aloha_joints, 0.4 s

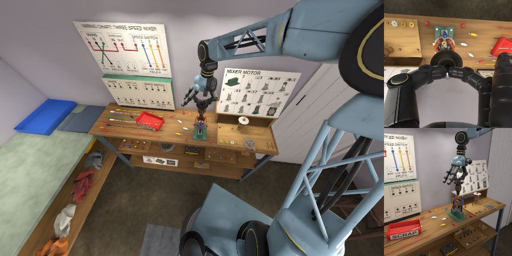R joints -18 25 38 98 -13 61 -56, 507 481 295, -3 6 -100, -41 91 7, 2, tips 0 -15 157, 30 105 172, 0 10 160, -30 99 175. Torso joints 530. Camera 14 242 806, 50 31 -81, 53 -85 0
[-0.307, 0.429, 0.655, 1.703, -0.232, 1.069, -0.977, 0.01, 0.000, -0.015, 0.157, 0.030, 0.105, 0.172, 0.000, 0.010, 0.160, -0.030, 0.099, 0.175, 0.530]

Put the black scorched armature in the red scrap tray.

[-0.307, 0.425, 0.657, 1.696, -0.229, 1.083, -0.978, 0.00, 0.000, -0.005, 0.152, 0.030, 0.109, 0.169, 0.000, -0.006, 0.150, -0.030, 0.099, 0.175, 0.530]
